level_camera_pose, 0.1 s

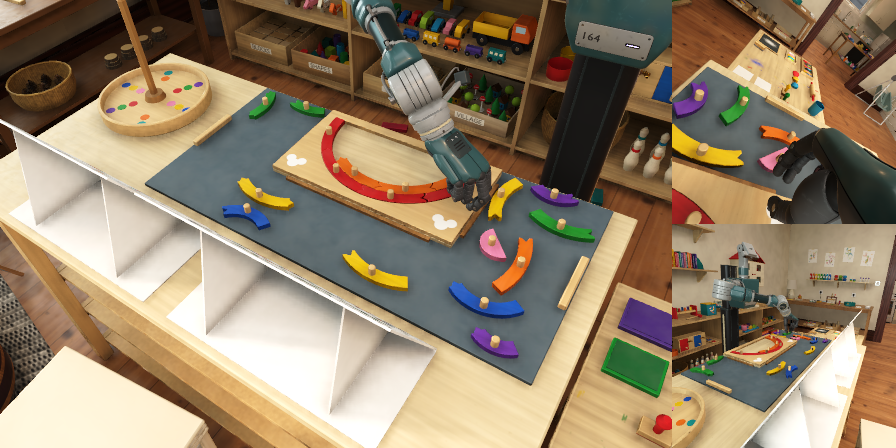R 191 696 705, 5 100 -1, 68 -4 -74, 21, tips 15 29 124, 23 65 126, 7 65 125, -10 40 66, -22 39 59. Base. Camera 780, -4 73 68, 100 6 0
R548674426505600499568496426021t500500500i500500500m500500500r500500500l500500500 B500500500

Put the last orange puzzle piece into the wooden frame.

R549674425505600500571496429021m500501500l500500499
